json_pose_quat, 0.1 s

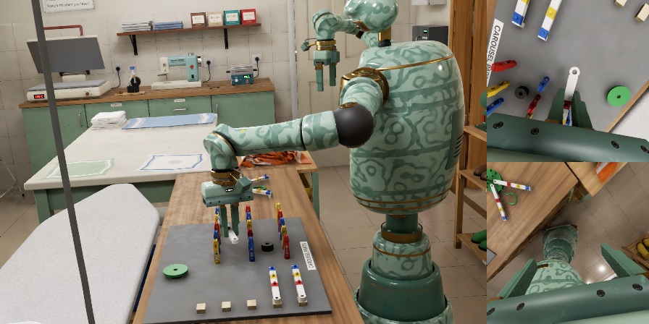R 299 -159 329, 0 0 -100, 0 -100 0, 110. L 252 616 101, -2 2 -100, 71 71 0, 13. Base. Camera -384 1638 598, 48 -84 -27, -87 -48 -7
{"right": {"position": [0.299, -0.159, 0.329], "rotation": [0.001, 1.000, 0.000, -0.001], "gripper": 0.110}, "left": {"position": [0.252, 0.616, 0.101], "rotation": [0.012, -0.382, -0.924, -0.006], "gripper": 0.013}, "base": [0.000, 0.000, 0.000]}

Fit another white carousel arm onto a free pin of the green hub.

{"right": {"position": [0.298, -0.159, 0.329], "rotation": [0.000, 1.000, 0.000, 0.000]}, "left": {"position": [0.289, 0.565, 0.103], "rotation": [0.012, -0.317, -0.948, -0.005], "gripper": 0.000}}
